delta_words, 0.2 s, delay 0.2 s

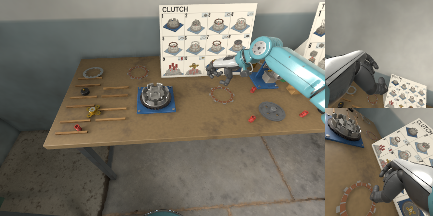R 235 451 497, -1 100 0, -69 -1 72, 18, tips 16 24 107, 17 70 107, 6 43 74. L -185 62 316, 74 37 56, 51 24 -83, 18, tips 17 -24 106, 17 -69 107, 6 -44 74. Base. Camera 1300, 0 79 61, 100 0 0

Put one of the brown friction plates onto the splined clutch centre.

R right 1 down 33 away 3 tipaway 0 open 1t500500500i500500500m500500500 L right 0 open 1t500501500i500500500m500500501
